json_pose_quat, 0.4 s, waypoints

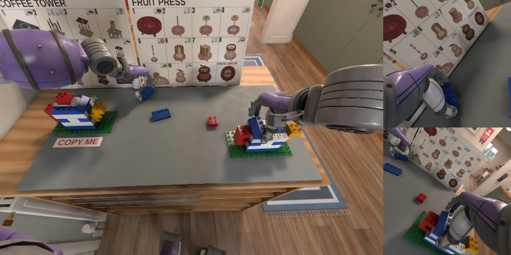R 435 -96 108, 1 0 -100, 95 31 0, 74, tips 15 2 124, 23 91 125, 6 91 125, -10 40 65. L 556 321 27, 0 0 -100, -99 15 0, 58, tips 15 -10 124, 24 -84 126, 6 -83 125, -10 -40 62. Base. Head 15 55. Camera 159 19 434, 55 15 -82, 26 -96 0
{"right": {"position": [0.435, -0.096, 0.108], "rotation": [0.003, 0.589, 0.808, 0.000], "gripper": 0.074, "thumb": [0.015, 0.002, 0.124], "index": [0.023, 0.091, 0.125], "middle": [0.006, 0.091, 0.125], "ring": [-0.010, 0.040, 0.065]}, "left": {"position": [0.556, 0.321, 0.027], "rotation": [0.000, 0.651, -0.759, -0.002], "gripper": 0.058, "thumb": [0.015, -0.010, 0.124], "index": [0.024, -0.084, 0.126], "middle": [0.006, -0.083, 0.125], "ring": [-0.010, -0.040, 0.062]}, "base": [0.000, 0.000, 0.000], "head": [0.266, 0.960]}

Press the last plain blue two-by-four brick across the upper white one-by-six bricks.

{"right": {"position": [0.435, -0.104, 0.144], "rotation": [0.004, 0.577, 0.817, 0.001], "gripper": 0.073, "thumb": [0.015, 0.003, 0.124], "index": [0.023, 0.092, 0.125], "ring": [-0.010, 0.040, 0.066]}, "left": {"position": [0.552, 0.304, 0.055], "rotation": [0.002, 0.657, -0.754, 0.002], "gripper": 0.044, "thumb": [0.016, -0.031, 0.122], "index": [0.023, -0.073, 0.125], "middle": [0.006, -0.073, 0.124], "ring": [-0.010, -0.041, 0.058]}}
